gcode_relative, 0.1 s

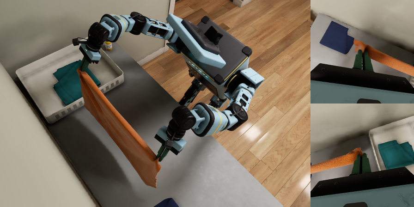R 724 -302 433, 56 -5 -83, -8 -100 0, 4. L 723 286 432, 55 10 -83, 18 -98 0, 4. Base. Camera 996 491 1367, -38 -37 -84, -76 64 6

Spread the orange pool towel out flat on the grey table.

T1 G91 G1 X0.0 Y0.0 Z0.0 A0.0 B0.0 C0.0 S1.2
T2 G91 G1 X0.0 Y0.0 Z0.0 A0.0 B0.0 C0.0 S1.4
